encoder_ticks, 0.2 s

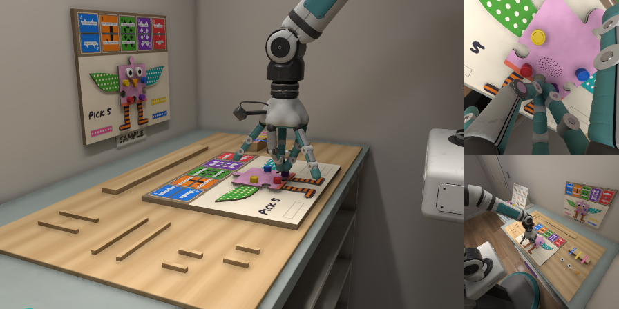R joints 0 10 130 0 40 105, 451 -1 65, 0 0 -100, -26 -97 0, 0, tips 0 -7 147, 102 -33 139, 6 3 150, -6 4 149, -102 -33 138. Torso joints 642. Base. Camera 174 867 336, 40 -88 -27, -91 -42 0
2051,2161,3524,2048,2506,3240,0,0,-7,147,102,-33,139,6,3,150,-6,4,149,-102,-33,138,642,0,0,2048

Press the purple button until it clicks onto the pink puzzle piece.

2087,2172,3524,2046,2496,3205,0,0,0,144,101,-33,139,-1,-2,146,0,0,145,-98,-32,140,642,0,0,2048
